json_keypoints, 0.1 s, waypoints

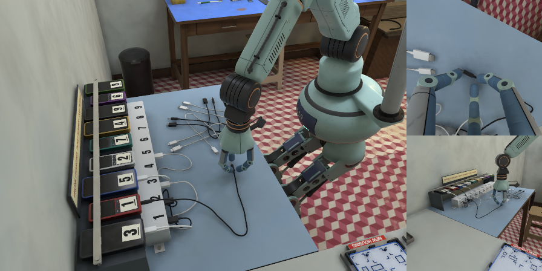R 429 277 29, -1 -1 -100, 11 99 -1, 25, tips 0 -34 147, 12 7 147, -12 7 147. Base. Camera 659 833 672, -18 -73 -66, -97 24 0
{"arm": {"points": [430.5, 277.7, 149.3, 426.8, 254.1, 29.6, 431.9, 299.0, 29.1], "thumb": [0.0, -34.0, 147.0], "index": [11.9, 7.0, 146.9], "middle": [-12.1, 7.0, 146.5]}, "base": [0.0, 0.0, 0.000]}

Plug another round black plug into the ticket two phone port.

{"arm": {"points": [428.2, 276.3, 139.0, 425.9, 253.7, 19.1, 430.6, 298.0, 19.0], "index": [11.5, 6.3, 146.2], "middle": [-11.7, 6.9, 146.4]}, "base": [0.0, 0.4, 0.000]}
